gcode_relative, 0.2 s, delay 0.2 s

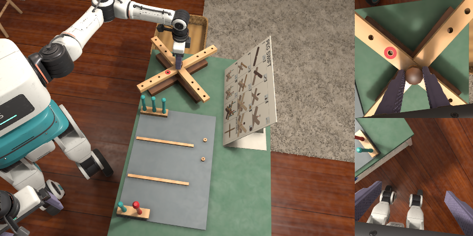R 436 -61 328, 0 0 -100, 0 -100 0, 128. L 123 712 119, 0 0 -100, -70 72 0, 35. Base. Camera 766 149 1172, -35 31 -88, 63 78 2

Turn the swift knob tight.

T2 G91 G1 X0.0 Y0.0 Z0.0 A-0.1 B0.0 C-23.3 S31.2
